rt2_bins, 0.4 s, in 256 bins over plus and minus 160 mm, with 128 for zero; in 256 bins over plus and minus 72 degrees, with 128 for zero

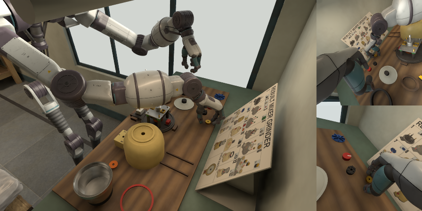R 911 156 32, -1 0 -100, 86 51 -1, 39, tips 21 28 153, 33 88 154, 9 88 154. L 740 303 195, 0 0 -100, -87 50 1, 13, tips 24 -35 133, 26 -82 136, 9 -55 92. Base. Camera 1026 -508 629, -40 67 -62, 87 50 -2

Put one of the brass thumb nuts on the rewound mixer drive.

0 128 128 128 128 128 128 195 128 133 128 128 124 128 128 123 128 128 128 128 128 128 128 226 128 128 128 128 128 128 128 128 128 128 128 128
